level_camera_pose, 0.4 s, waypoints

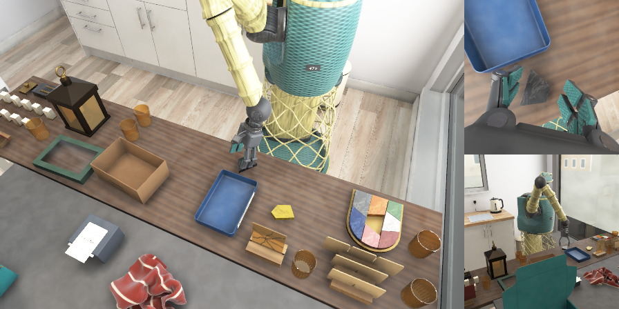R 15 943 734, -26 96 -13, -45 0 89, 77. Base. Camera 1002, -2 78 62, 100 2 0
R504736433474596487455500589077 B500500500

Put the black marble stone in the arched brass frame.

R504739433473596488457500590064
